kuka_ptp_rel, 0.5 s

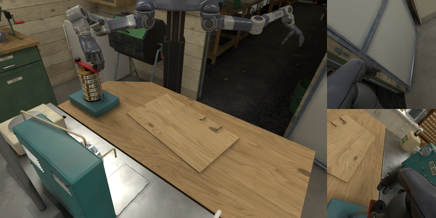R joints 51 91 -58 47 94 -87 -42, 605 -395 1144, 0 0 -100, 78 62 0, 45, tips 15 16 124, 24 76 125, 6 76 126, -10 40 65, -22 40 57. L joints 84 91 77 38 -53 -74 -49, 5 854 1069, 0 0 -100, -27 -96 0, 96, tips 15 12 123, 21 -106 124, 4 -106 125, -13 -107 122, -28 -104 102. Torso joints 604. Base. Camera 1525 -70 1593, -79 0 -61, -2 100 2

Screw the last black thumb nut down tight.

R: PTP_REL {A1 -6.26, A2 1.46, A3 -0.04, A4 -7.76, A5 -1.41, A6 1.26, A7 -1.72}
R: GRIP(42.0)
R: SET_thumb({thumb_x -1.6, thumb_y 3.1, thumb_z -0.7})
R: SET_little({little_x 0.8, little_y -0.3, little_z 1.1})
L: PTP_REL {A1 -0.29, A2 0.03, A3 -0.01, A4 0.57, A5 0.02, A6 -0.19, A7 -0.22}
